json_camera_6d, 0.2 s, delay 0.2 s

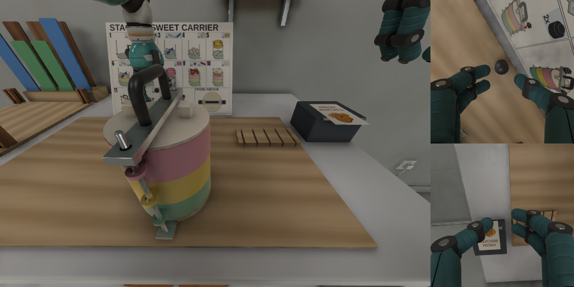R 248 -117 173, -1 80 60, -100 -2 1, 24, tips 0 -21 145, 12 20 146, -12 20 147. L -178 -133 443, -1 79 61, 57 -50 66, 32, tips 0 25 146, 12 -24 147, -12 -24 147. Base. Head 0 37. Camera 233, 0 -80 -60
{"right": {"position": [0.248, -0.117, 0.173], "rotation": [-0.022, 0.602, -0.798, -1.000, -0.017, 0.014], "gripper": 0.024, "thumb": [0.000, -0.021, 0.145], "index": [0.012, 0.020, 0.146], "middle": [-0.012, 0.020, 0.147]}, "left": {"position": [-0.178, -0.133, 0.443], "rotation": [-0.823, -0.350, 0.448, 0.568, -0.496, 0.657], "gripper": 0.032, "thumb": [0.000, 0.025, 0.146], "index": [0.012, -0.024, 0.147], "middle": [-0.012, -0.024, 0.147]}, "base": [0.000, 0.000, 0.000], "head": [-0.001, 0.649]}

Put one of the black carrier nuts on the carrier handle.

{"right": {"position": [0.248, -0.117, 0.173], "rotation": [-0.023, 0.603, -0.797, -1.000, -0.015, 0.017], "gripper": 0.023, "thumb": [0.000, -0.021, 0.145], "index": [0.012, 0.019, 0.146], "middle": [-0.012, 0.021, 0.147]}, "left": {"position": [-0.178, -0.127, 0.447], "rotation": [-0.823, -0.350, 0.448, 0.568, -0.497, 0.656], "gripper": 0.032, "thumb": [0.000, 0.025, 0.146], "index": [0.012, -0.024, 0.147], "middle": [-0.012, -0.024, 0.147]}, "base": [0.000, 0.000, 0.000], "head": [-0.001, 0.649]}
